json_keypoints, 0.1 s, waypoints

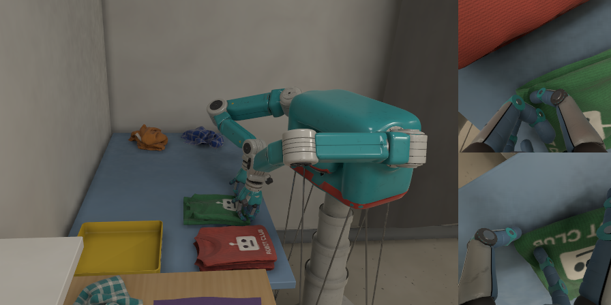R 286 -222 18, 17 -6 -98, 99 0 17, 26, tips 0 -32 123, 98 0 106, 0 7 123, -98 0 106. L 348 -82 17, 16 -6 -99, 99 -1 16, 6, tips 0 1 118, -17 0 79, 0 -18 125, -99 0 106. Base. Camera 990 984 786, -43 -82 -38, -89 45 4
{"right": {"points": [265.9, -215.0, 135.9, 263.3, -221.9, 14.0, 308.7, -222.1, 21.7], "thumb": [0.0, -32.1, 123.0], "index": [97.9, 0.0, 106.5], "middle": [0.0, 7.4, 122.7], "ring": [-98.0, 0.0, 106.4]}, "left": {"points": [329.0, -74.9, 135.7, 360.9, -82.1, 19.5, 335.6, -81.8, 15.4], "thumb": [0.0, 0.9, 118.5], "index": [-17.2, 0.0, 79.5], "middle": [0.0, -18.1, 125.4], "ring": [-98.6, 0.0, 105.9]}, "base": [0.0, 0.0, 0.000]}

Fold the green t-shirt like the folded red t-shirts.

{"right": {"points": [266.1, -215.3, 133.8, 262.3, -222.3, 11.8, 308.8, -222.4, 19.4], "thumb": [0.0, -32.7, 123.0], "index": [97.9, 0.0, 106.4], "middle": [0.0, 8.2, 123.4], "ring": [-97.8, 0.0, 106.4]}, "left": {"points": [330.1, -74.1, 133.9, 360.8, -81.0, 17.6, 339.2, -80.7, 13.9], "thumb": [0.0, 0.1, 117.4], "index": [-17.3, 0.0, 80.1], "middle": [0.0, -15.7, 125.0], "ring": [-98.4, 0.0, 105.8]}, "base": [-0.6, 0.0, 0.000]}
